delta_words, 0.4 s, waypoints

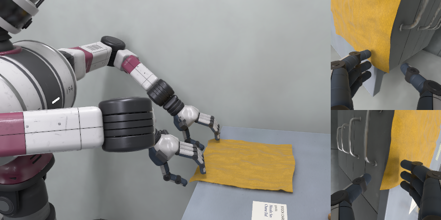R 43 533 873, 68 73 -3, 73 -68 -3, 55, tips 0 -37 145, 23 36 147, 0 36 147, -23 36 147. L 116 536 1090, 66 74 -12, -73 67 13, 55, tips 0 37 145, 23 -36 147, 0 -35 146, -23 -36 146. Camera 540, -2 36 93, 100 6 0

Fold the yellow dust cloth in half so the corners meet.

R right 13 down 3 near 6 tipaway 0 close 10t500506500i500493500m500493500r500493500 L right 14 down 2 near 6 tipright 1 close 9t500494500i500507500m500506500r500506500
